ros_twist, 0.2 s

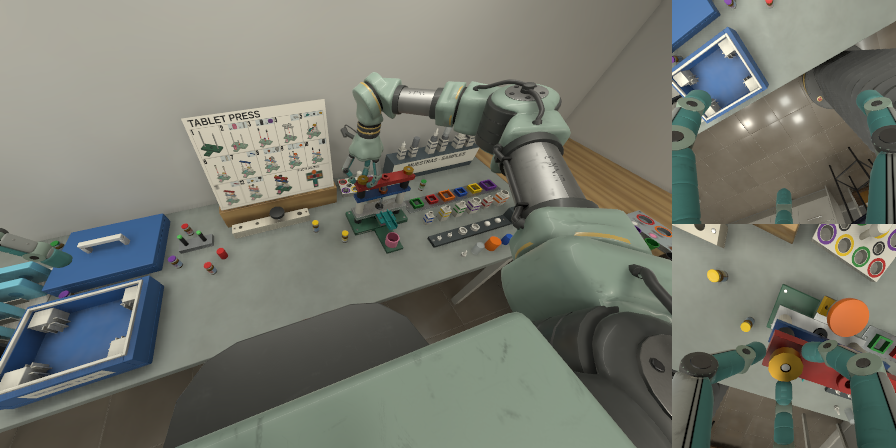R 590 -273 228, 0 0 -100, -13 -99 0, 41, tips 0 -28 146, 24 14 146, -25 14 147. L 328 330 451, 0 0 -100, 0 -100 0, 142, tips 0 82 147, 71 -41 147, -71 -41 147. Base. Camera 98 -23 682, 59 -20 -78, -31 -95 0

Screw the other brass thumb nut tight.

right_twist: {linear: {x: 0.000, y: 0.001, z: -0.002}, angular: {x: 0.00, y: 0.00, z: 2.12}}
right_gripper: {position: 0.031}
right_thumb: {thumb_x: 0.000, thumb_y: 0.018, thumb_z: 0.000}
right_index: {index_x: -0.011, index_y: -0.006, index_z: 0.001}
right_middle: {middle_x: 0.020, middle_y: -0.010, middle_z: -0.002}
left_twist: {linear: {x: 0.000, y: 0.000, z: 0.000}, angular: {x: 0.00, y: 0.00, z: 0.00}}
left_gripper: {position: 0.142}
left_thumb: {thumb_x: 0.000, thumb_y: 0.000, thumb_z: 0.000}
left_index: {index_x: 0.000, index_y: 0.000, index_z: 0.000}
left_middle: {middle_x: 0.000, middle_y: 0.000, middle_z: 0.000}
cmd_vel: {linear: {x: 0.000, y: 0.000}, angular: {z: 0.00}}
